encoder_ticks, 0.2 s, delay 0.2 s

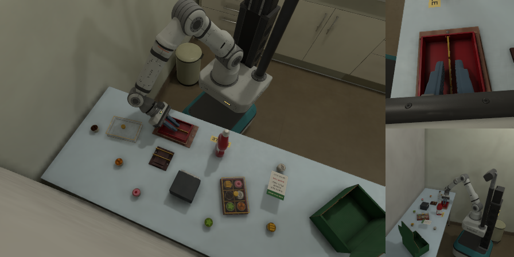R joints 14 35 106 -138 -76 -146, 515 39 728, -24 73 -64, 95 31 0, 16. Torso joints 256. Base. Camera 841 390 1618, -37 -28 -88, -65 76 3
2203,2442,3255,481,1185,383,16,256,0,0,2048

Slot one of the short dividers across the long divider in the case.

2175,2456,3161,487,1139,453,24,256,0,0,2048
